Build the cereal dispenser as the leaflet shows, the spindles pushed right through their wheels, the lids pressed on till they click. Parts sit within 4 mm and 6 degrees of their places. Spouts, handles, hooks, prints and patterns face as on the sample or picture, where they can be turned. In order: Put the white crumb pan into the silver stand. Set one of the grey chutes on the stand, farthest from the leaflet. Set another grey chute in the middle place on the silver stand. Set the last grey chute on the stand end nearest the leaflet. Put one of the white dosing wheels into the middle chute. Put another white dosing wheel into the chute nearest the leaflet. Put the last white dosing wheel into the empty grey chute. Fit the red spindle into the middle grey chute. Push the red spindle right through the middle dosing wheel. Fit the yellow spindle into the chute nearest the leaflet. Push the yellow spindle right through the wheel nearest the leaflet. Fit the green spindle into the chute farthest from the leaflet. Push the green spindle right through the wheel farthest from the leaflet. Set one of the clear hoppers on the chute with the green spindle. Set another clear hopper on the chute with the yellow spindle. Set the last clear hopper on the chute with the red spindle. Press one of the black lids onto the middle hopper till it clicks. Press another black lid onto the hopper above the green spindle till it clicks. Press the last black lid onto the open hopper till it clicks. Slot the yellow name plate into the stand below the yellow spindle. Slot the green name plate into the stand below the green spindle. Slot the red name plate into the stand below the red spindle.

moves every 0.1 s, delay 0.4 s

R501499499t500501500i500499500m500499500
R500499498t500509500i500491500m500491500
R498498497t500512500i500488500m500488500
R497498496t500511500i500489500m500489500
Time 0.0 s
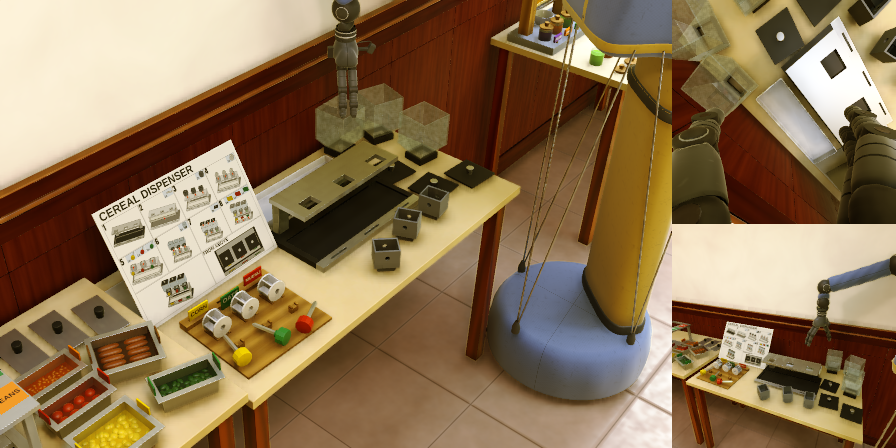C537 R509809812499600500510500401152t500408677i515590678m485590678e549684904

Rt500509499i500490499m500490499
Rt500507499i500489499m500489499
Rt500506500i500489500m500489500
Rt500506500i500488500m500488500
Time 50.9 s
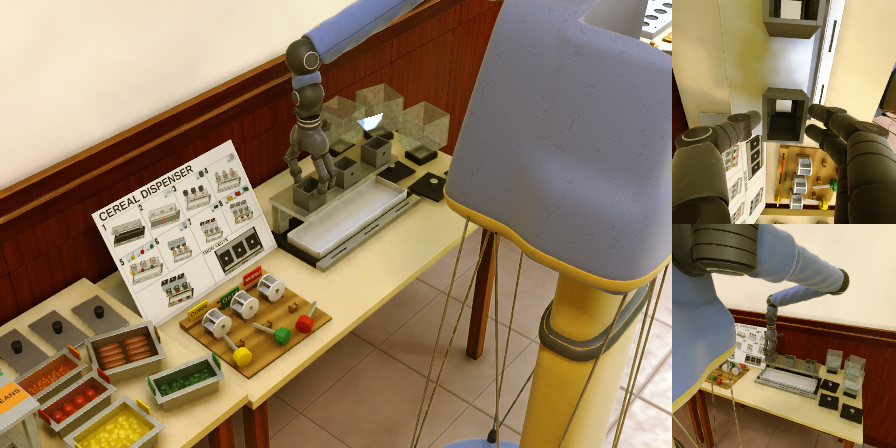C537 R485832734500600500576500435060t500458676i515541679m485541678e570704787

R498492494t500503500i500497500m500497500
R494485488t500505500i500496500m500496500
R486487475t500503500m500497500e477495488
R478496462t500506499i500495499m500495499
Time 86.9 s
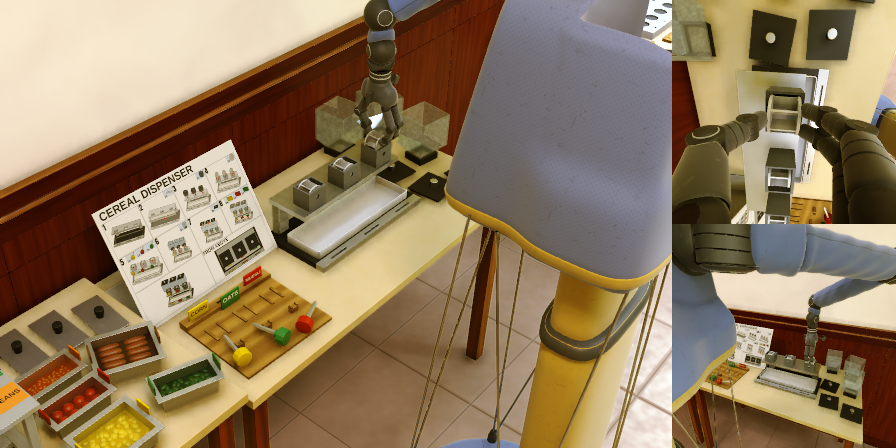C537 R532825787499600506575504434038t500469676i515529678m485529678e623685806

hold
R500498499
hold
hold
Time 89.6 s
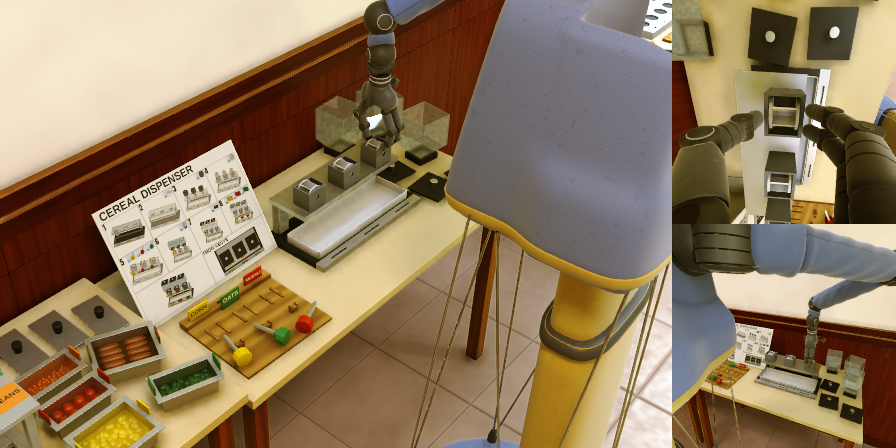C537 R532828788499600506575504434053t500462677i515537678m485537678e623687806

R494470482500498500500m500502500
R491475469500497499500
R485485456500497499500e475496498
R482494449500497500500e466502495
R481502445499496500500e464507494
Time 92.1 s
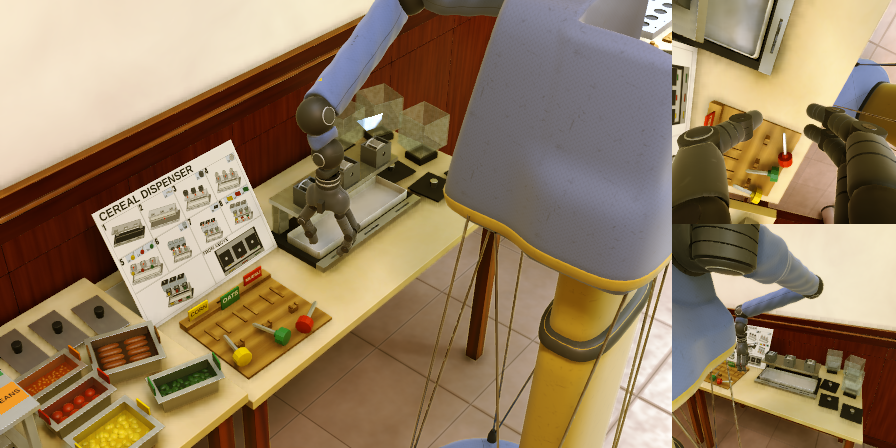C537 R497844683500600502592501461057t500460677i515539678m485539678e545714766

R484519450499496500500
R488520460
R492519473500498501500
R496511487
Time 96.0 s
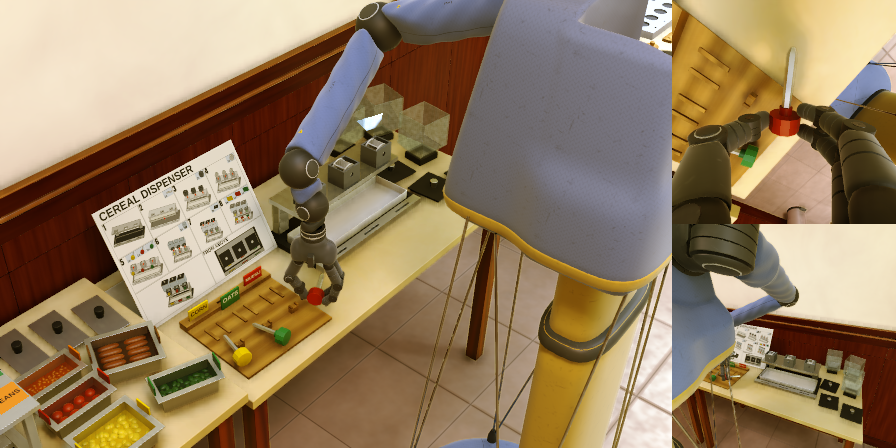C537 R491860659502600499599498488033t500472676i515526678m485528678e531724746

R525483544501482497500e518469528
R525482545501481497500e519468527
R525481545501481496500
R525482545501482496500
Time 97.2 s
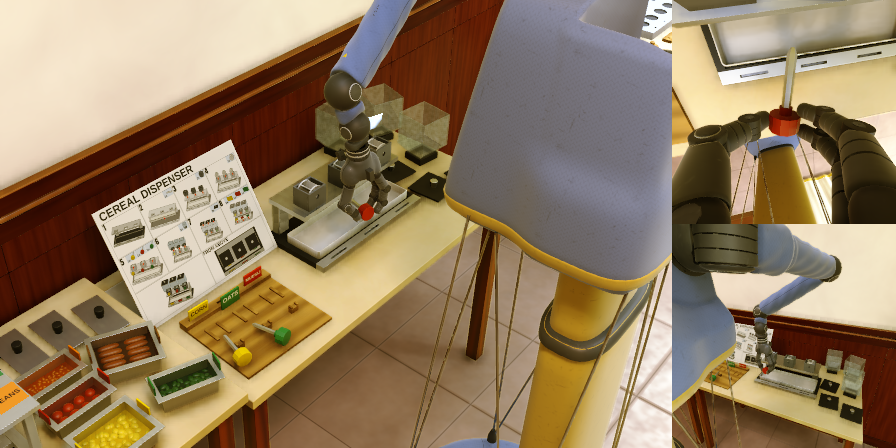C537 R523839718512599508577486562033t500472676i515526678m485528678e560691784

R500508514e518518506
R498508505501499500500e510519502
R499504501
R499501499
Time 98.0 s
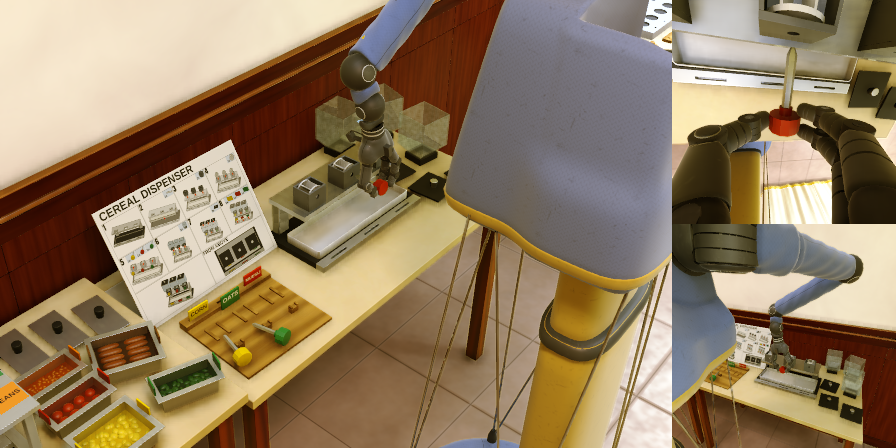C537 R532837740513598513561482577033t500472676i515526678m485528678e579690794

hold
hold
R498498499
R497498500501500499500
R496498500
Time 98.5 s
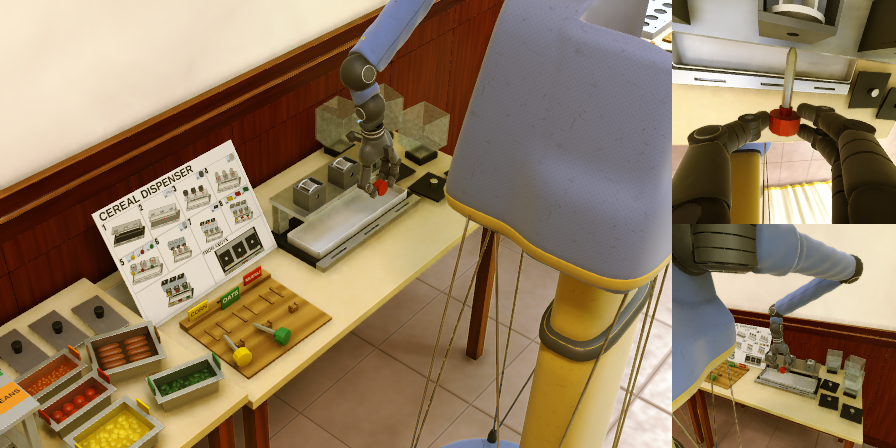C537 R532837740512598513561482577033t500472676i515526678m485528678e579690794

R496499501
R495499502501500500500
R496499502
R496498502
R496498502
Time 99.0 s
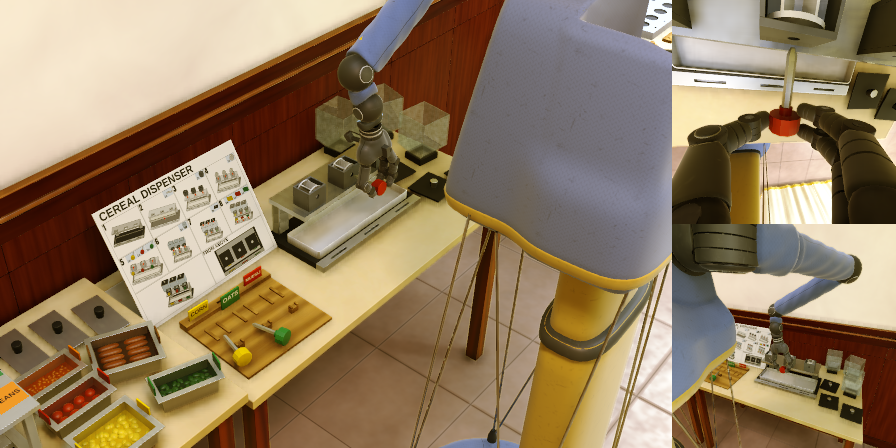C537 R531837740513598514561481577033t500472676i515526678m485528678e577690793

R496498502
R496499502
R496499503
R496498503
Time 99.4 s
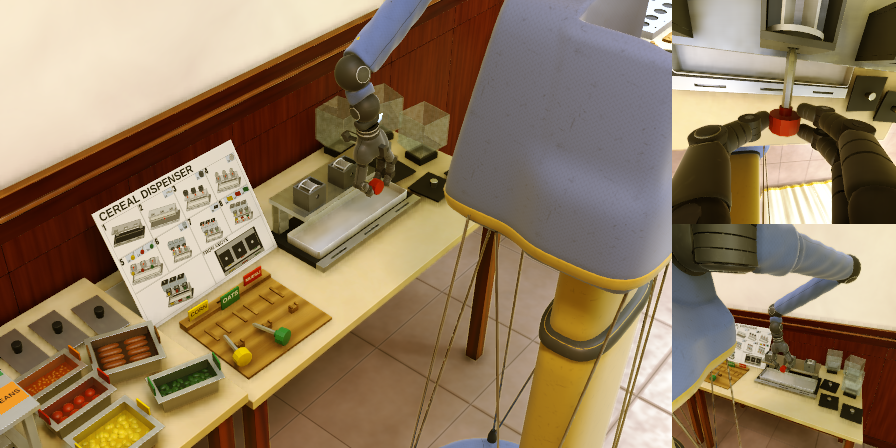C537 R529837742513598515561480576033t500472676i515526678m485528678e577690793

R496498503
R496499502
R496499502
R496498502
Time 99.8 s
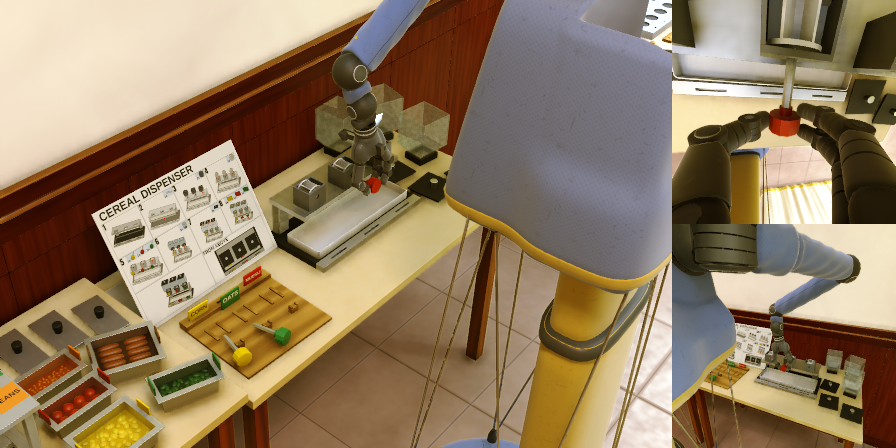C537 R527837743513598515561480577033t500472676i515526678m485528678e576690793

R496498502
R496498502
R495499503
R495499503
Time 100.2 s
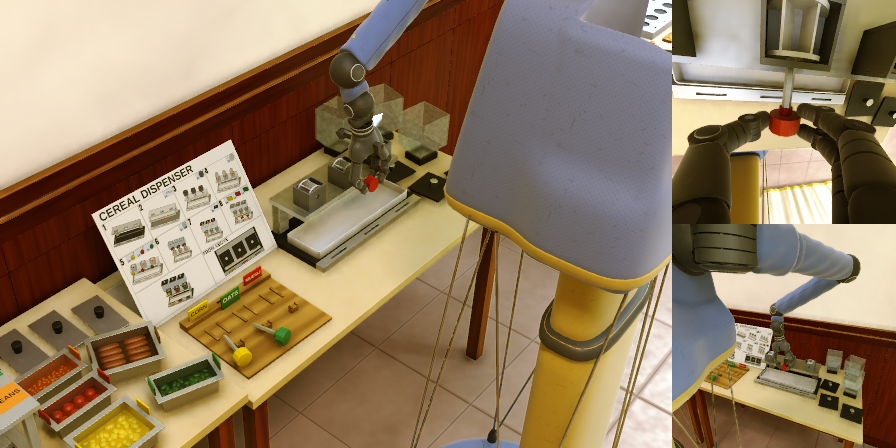C537 R525837745513598515561480576033t500472676i515526678m485528678e576690793

R496499503
R496498502
R496498502
R496498502
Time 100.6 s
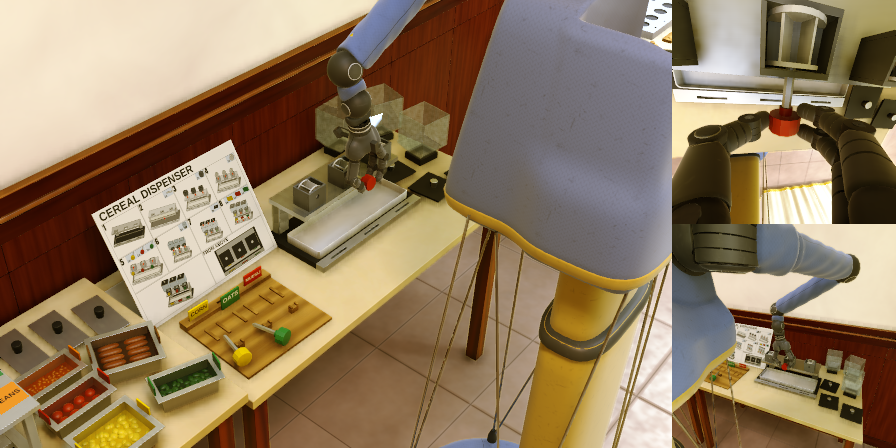C537 R523837746513598515561480576033t500472676i515526678m485528678e576689793

R496499503
R496499503
R496498502
R496498502
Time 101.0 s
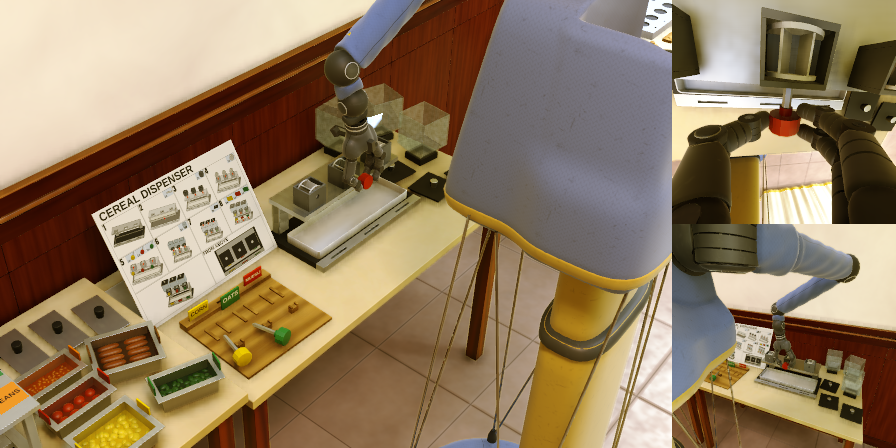C537 R522837748513598515561480576033t500472676i515526678m485528678e575689792

R496498502
R496499502500500501500
R498498502497500503500
R500497501493500506500
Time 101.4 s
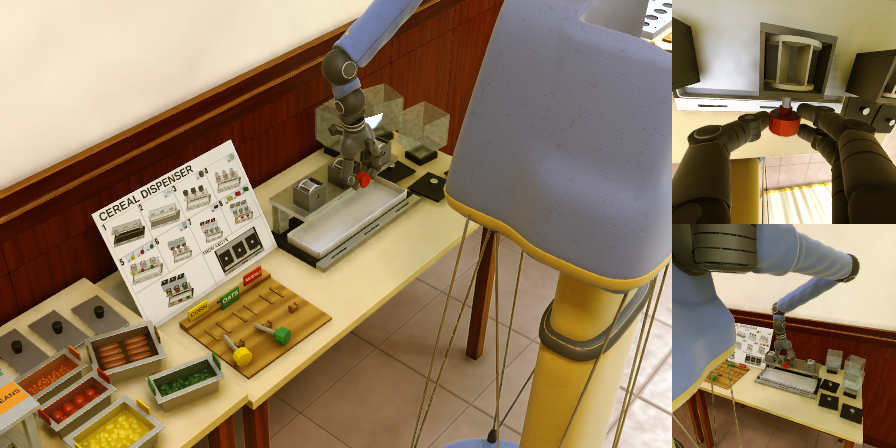C537 R520837749513598515561480576033t500472676i515526678m485528678e575689792

R502497501491500508500
R502498500491500508500e539500515
R501498500494500506500
R500498499
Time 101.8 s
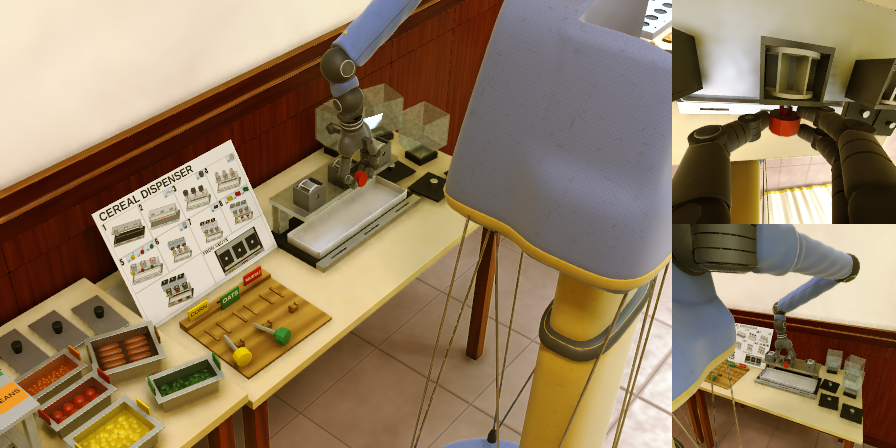C537 R518837751512598513562482577033t500472676i515526678m485528678e577689793

hold
hold
hold
hold
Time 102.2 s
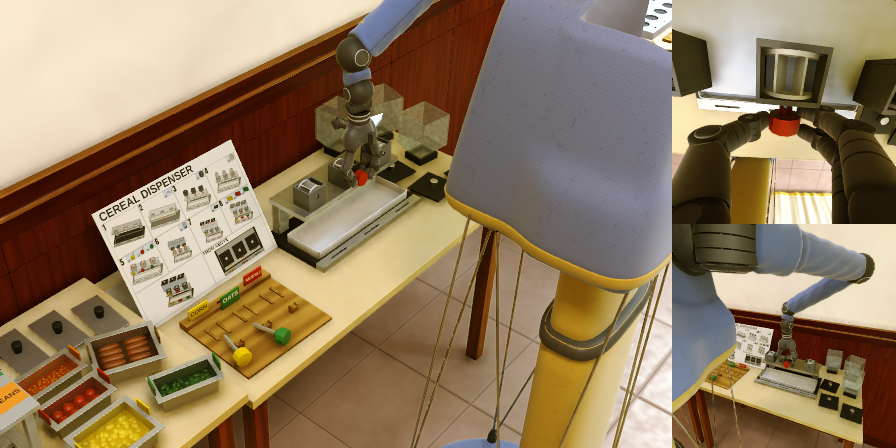C537 R519837751502600502562497578033t500472676i515526678m485528678e590689799

R502498499
hold
hold
R500499498
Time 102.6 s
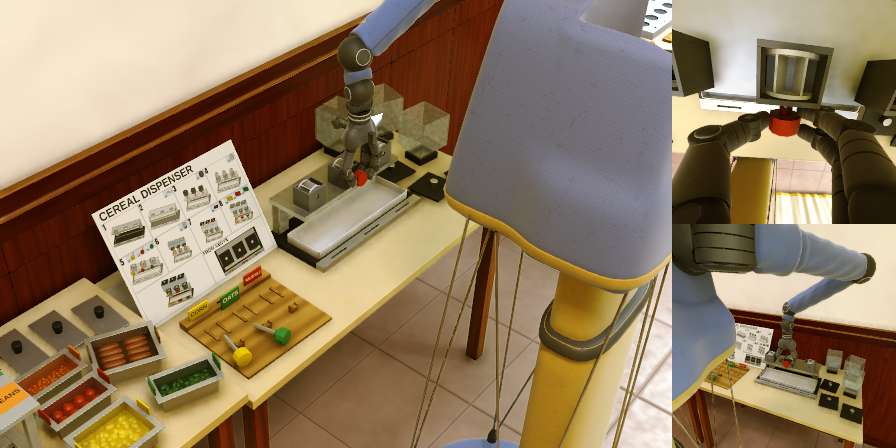C537 R518837751502600502562498578033t500472676i515526678m485528678e591689799

hold
hold
R501498499498500501500
R501498499496500503500
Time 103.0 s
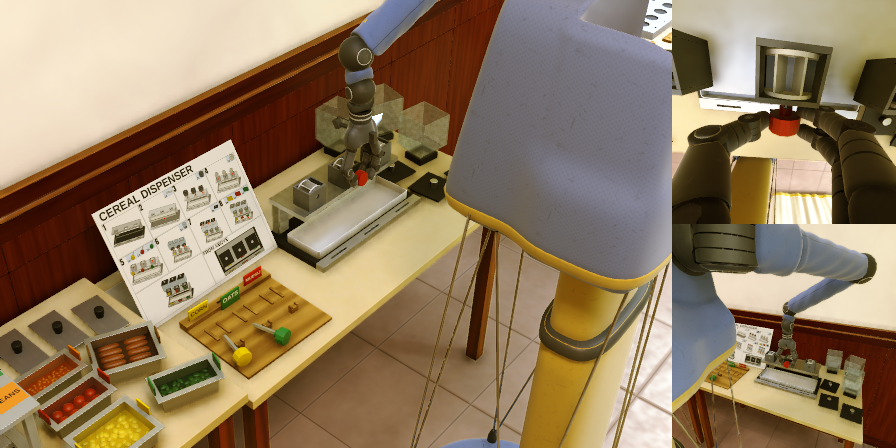C537 R519837751502600501562498578033t500472676i515526678m485528678e591689799

hold
hold
hold
hold
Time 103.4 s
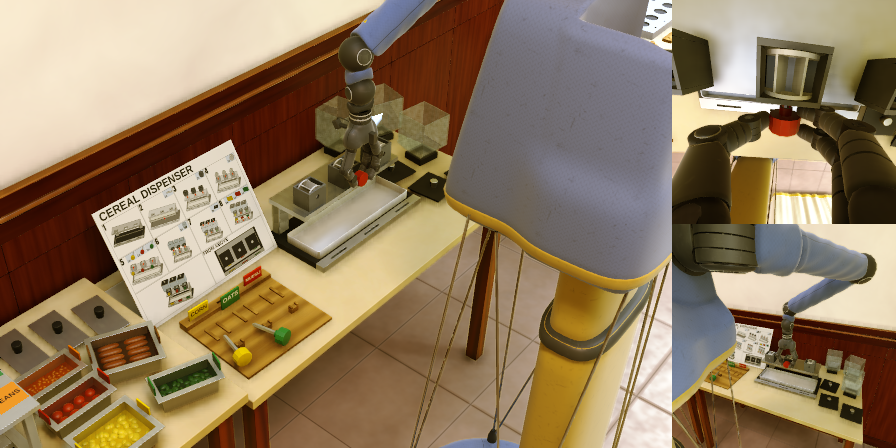C537 R519837751501600501562499578033t500472676i515526678m485528678e592689799

hold
R500498499
R500498499
hold
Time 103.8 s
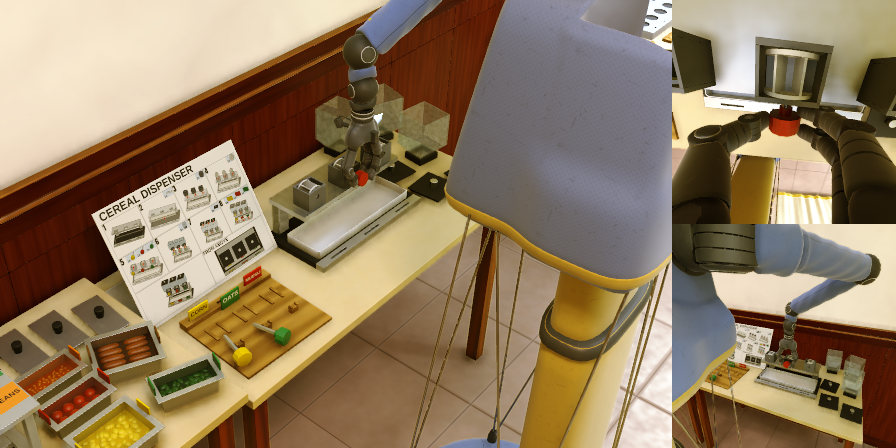C537 R519837751499600498562502578033t500472676i515526678m485528678e595689800

hold
Rt500509497i500493498m500492498
Rt500499500i500499500m500499500
Rt500498500i500501500m500501500
Rt500498500i500503500m500503500
Rt500497500i500504500m500504500
Rt500496500i500508500m500506500
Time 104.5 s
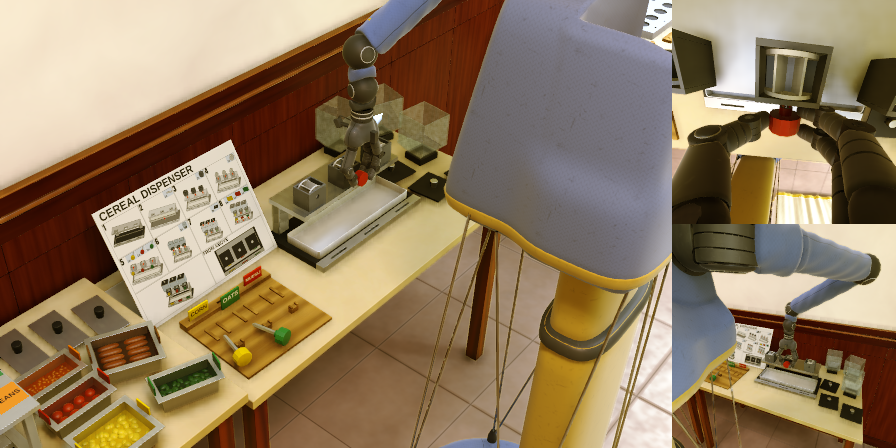C537 R519837751499600498562502578033t500472676i515526678m485528678e595689800

Rt500496500i500506500m500504500
Rm500502500
hold
hold
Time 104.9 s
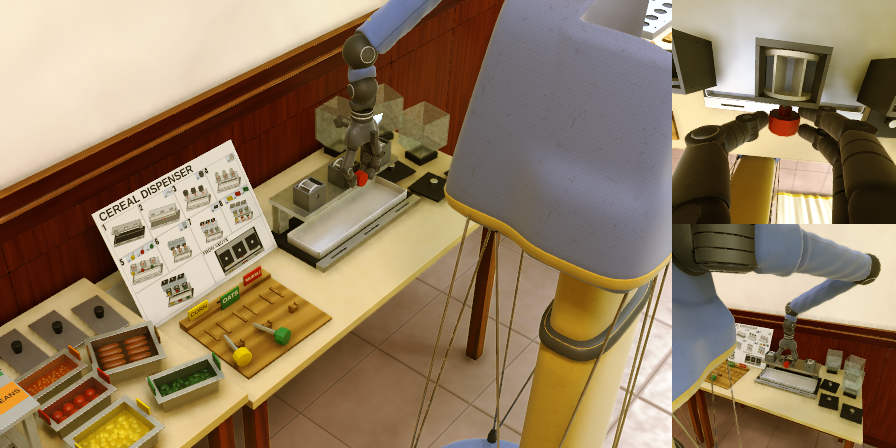C537 R519837751499600498562502578039t500468676i515528678m485531678e595689800

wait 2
R507500492
R515501487
R520501492
R520499503
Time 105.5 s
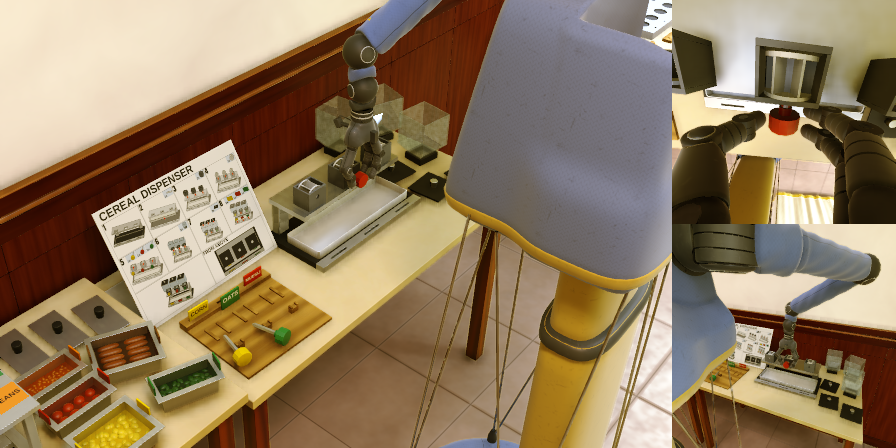C537 R519837751499600498562502578048t500464676i515534678m485534678e595689800

R517498510
R512499511
R505499508
R500499505
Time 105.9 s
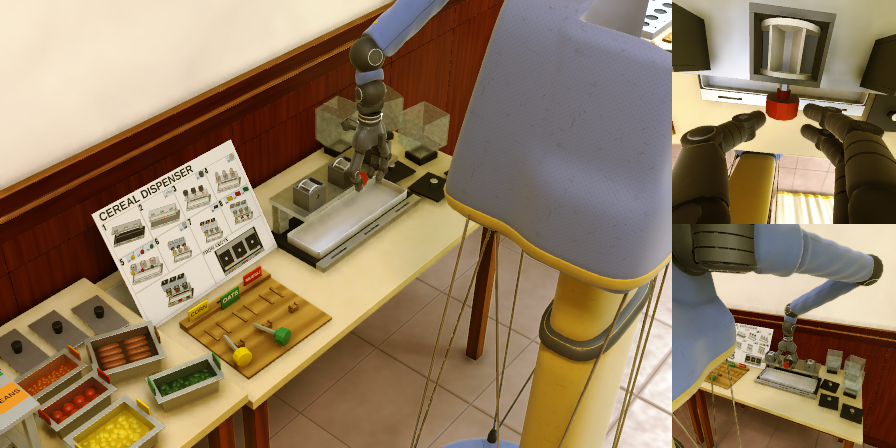C537 R525838749499600498562502578048t500464676i515534678m485534678e598690801

R496498503
R495498503
R495498503
R496499503
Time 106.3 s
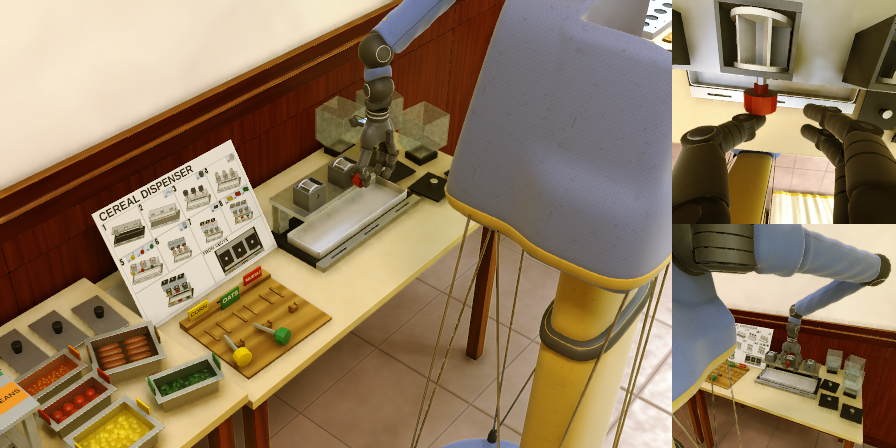C537 R529838753499600498562502578048t500464676i515534678m485534678e604689803

hold
R499499500
Rt500499501
hold
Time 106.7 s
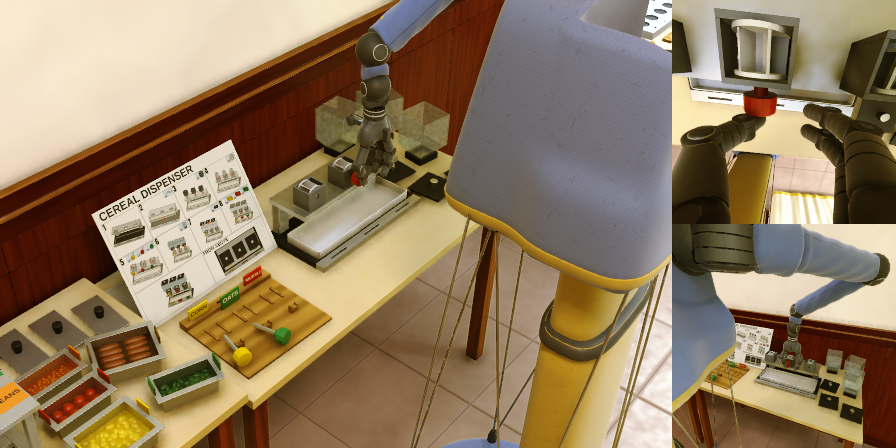C537 R527837755499600498562502578048t500464676i515534678m485534678e604689803

hold
R499499496
R498499493e495500499
R494499488e490500498
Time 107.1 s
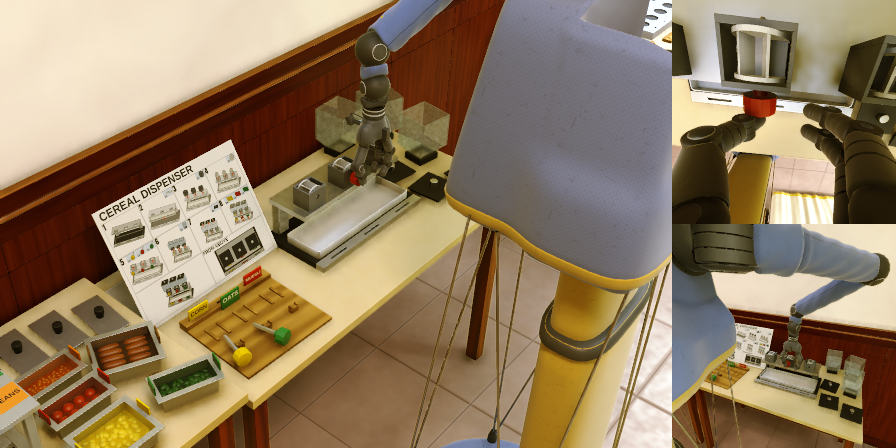C537 R527837755499600498562502578048t500464676i515534678m485534678e604689802

R491499485
R488499487t500501499
R487499491
R489498498
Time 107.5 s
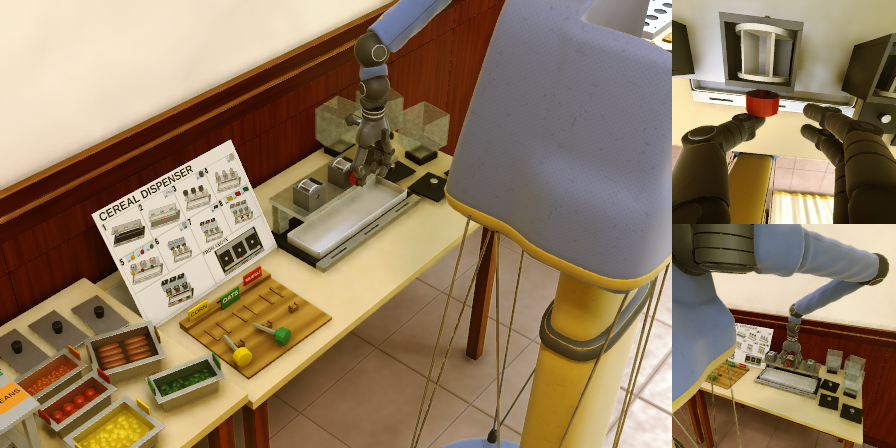C537 R526838754499600498562502578049t500463677i515534678m485534678e603689802

R492498502
R495499504
R496499502
hold
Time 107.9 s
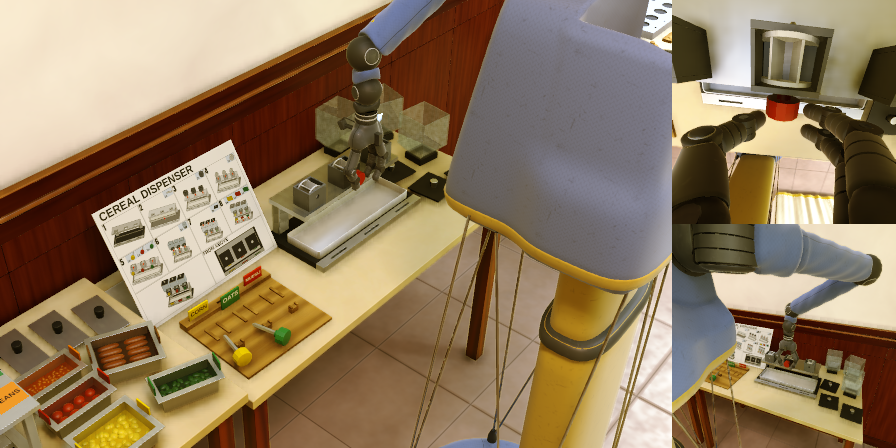C537 R521838750499600498562502578048t500464676i515534678m485534678e597690801

hold
hold
Rt500504500i500495500m500495500
hold
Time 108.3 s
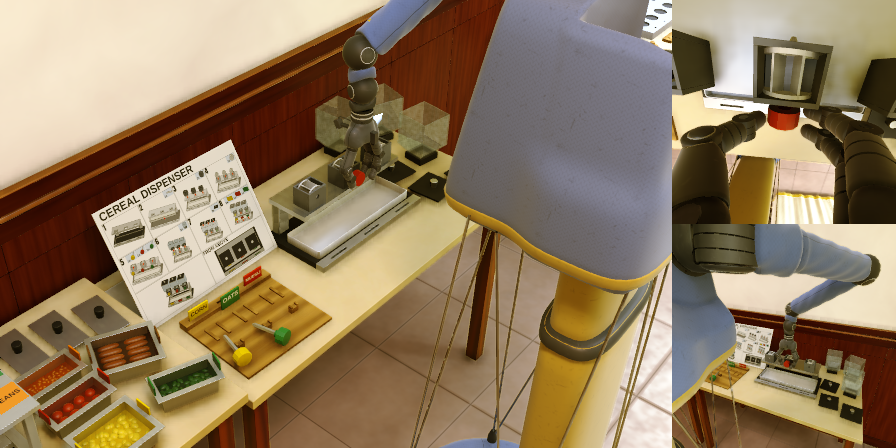C537 R519838751499600498562502578048t500464676i515534678m485534678e595690800

Rt500504500i500495500
Rt500501500i500499500m500499500
Rt500503499i500497499m500498499
Rt500506499i500495499m500496499
Rt500507498i500494498m500495499
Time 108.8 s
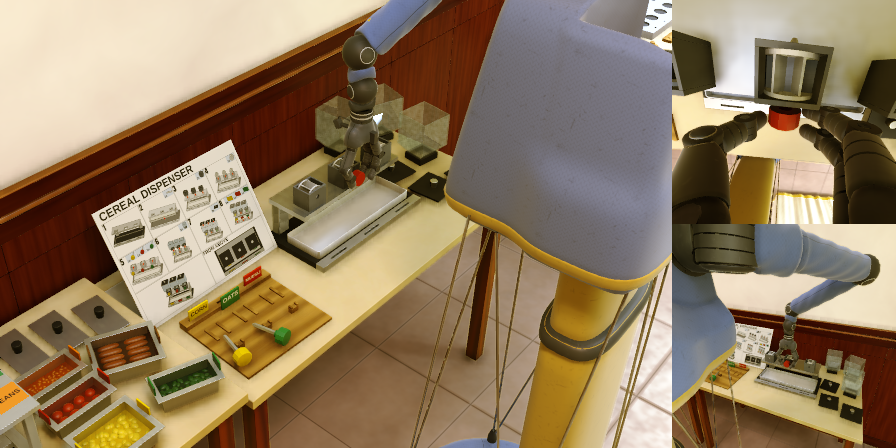C537 R519838751499600498562502578042t500467676i515531678m485531678e595690800

Ri500493498
Rt500506498i500492498m500496499
Rt500505499
R501498499498500502500m500498500
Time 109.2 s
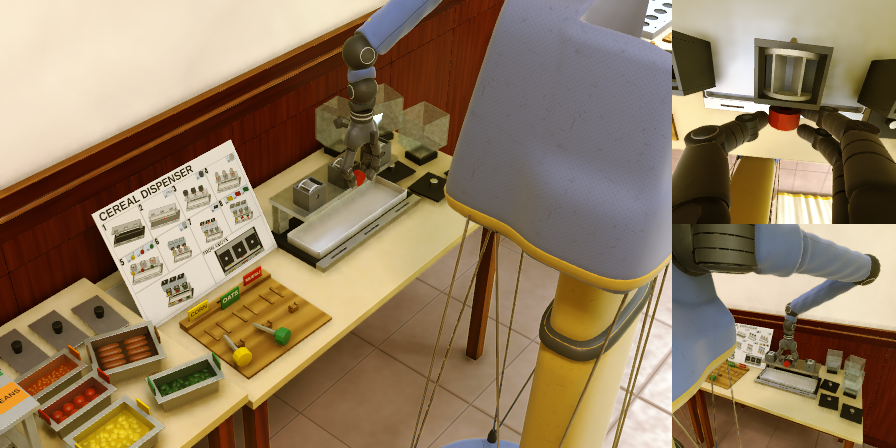C537 R519838751499600498562502578039t500468676i515530678m485529677e595690800

R501498500496500505500t500505499i500491498
R501498500495500505500
hold
hold
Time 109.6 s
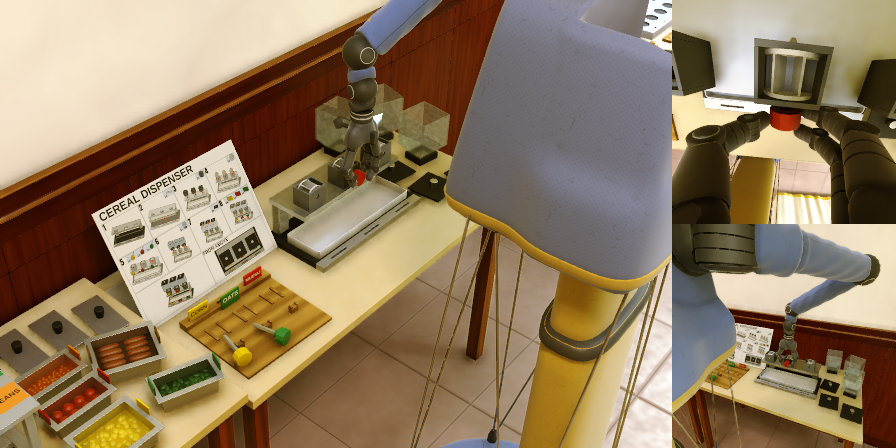C537 R519838751499600498562502578034t500471675i515530678m485524676e595690800

hold
R500499499496500504500t500505499i500492498
R502499500492500507500
R503499501493500506500
